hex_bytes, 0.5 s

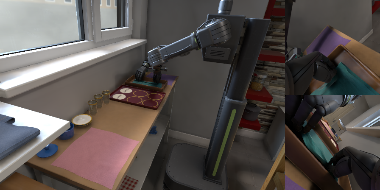R 0 493 1319, -32 92 -24, -32 -34 -89, 0, tips 15 38 102, 18 49 106, 4 44 104, -11 41 103, -23 43 92. L 143 492 1268, -11 98 -14, -34 -17 -93, 0, tips 15 -40 100, 17 -50 105, 4 -35 103, -11 -39 102, -23 -40 92. Base. Camera 514, 2 43 90, 100 -5 0

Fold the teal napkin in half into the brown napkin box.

7FC7F97FD800800800E527E56F18638098A48327F78818298008807FF7FF85C7FF800800800800800800D6B7D19678A18117548497F86EA83880077A7FB8037767FF800800800
